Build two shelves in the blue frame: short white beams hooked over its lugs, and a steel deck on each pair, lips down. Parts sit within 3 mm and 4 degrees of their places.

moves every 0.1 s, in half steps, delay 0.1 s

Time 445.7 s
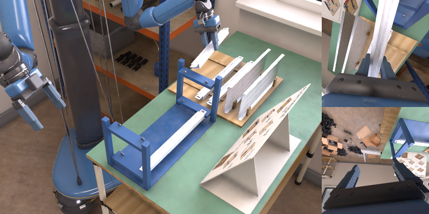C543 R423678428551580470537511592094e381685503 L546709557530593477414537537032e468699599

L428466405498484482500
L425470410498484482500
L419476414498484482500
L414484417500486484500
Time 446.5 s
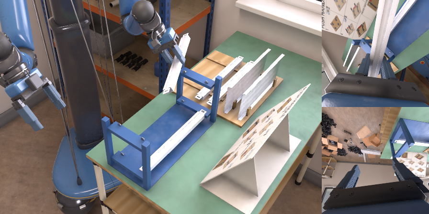C543 R423678428551580470537511592094e381685503 L510702518557581486420558515032e467698591

L441576427510498515500
L456596427516504528500
L461604425519514538500
L461600425518526542500
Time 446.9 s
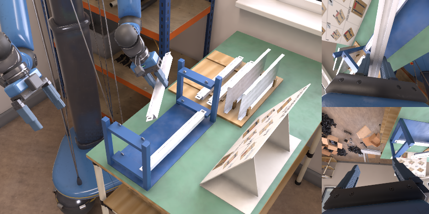C543 R423678428551580470537511592094e381685503 L498717504548587493414548517032e467697581

L471588437514538542500
L486576458512546543500
L498572488509544537500
L508572515508538529500
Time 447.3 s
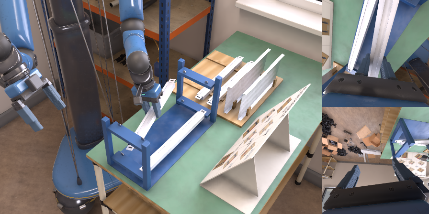C543 R423678428551580470537511592094e381685503 L492739490513599496413513548032e472693570

L509560523507526519500
L505544520503512510500
L502526512503504504500
L501510504
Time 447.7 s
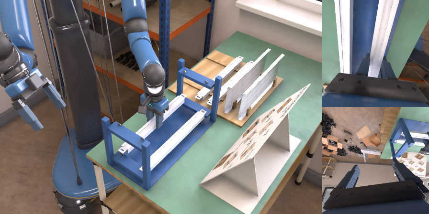C543 R424678428551580470537511592094e381685503 L493751494500600499422501562032e473694572

L500502500
hold
hold
hold
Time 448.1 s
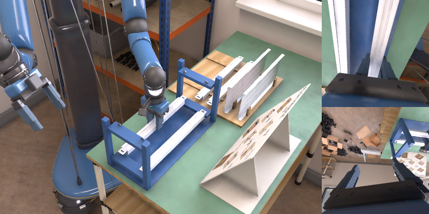C543 R423678428551580470537511592094e381685503 L493752494500600500422500562032e473694572

hold
hold
L498496502
hold
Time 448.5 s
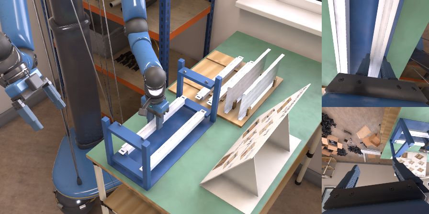C543 R423678428551580470537511592094e381685503 L493752494500600500422500562032e473694572

hold
L500504500
L500508500
L498512500
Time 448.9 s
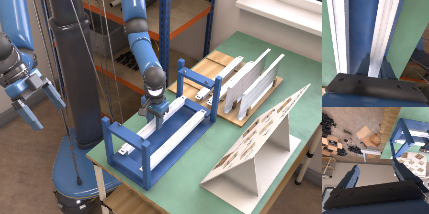C543 R423678428551580470537511592094e381685503 L493753494500600500422500562032e473694572

L498516502
L500518502
L500516500
L500508500
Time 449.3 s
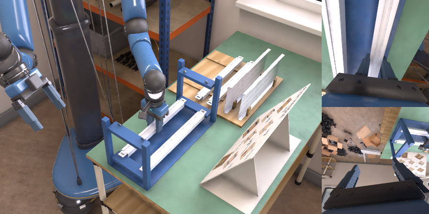C543 R423678428551580470537511592094e381685503 L493758494500600500422500562032e473694572

hold
hold
L500500500500500500514
hold
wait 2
